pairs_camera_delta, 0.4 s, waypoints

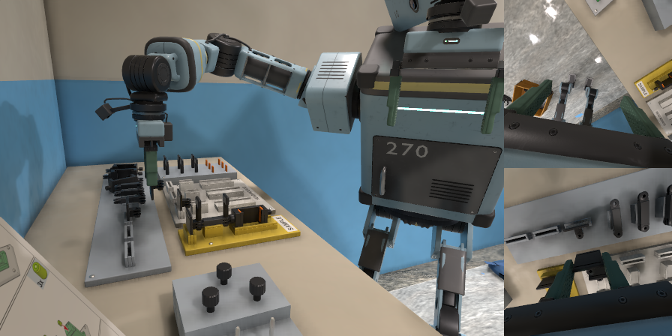R -214 17 670, -5 97 26, -37 -26 89, 45. L 270 -68 462, -2 96 27, -87 -15 47, 110. Base. Camera 300, 2 -96 -27

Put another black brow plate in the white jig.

R: position x=+17 y=-13 z=+86 rotation rx=+0.1 ry=+0.1 rz=-0.1 grip=-10 | L: position x=+1 y=+1 z=-1 | base forward=+0 left=+0 turn_left=+0.0
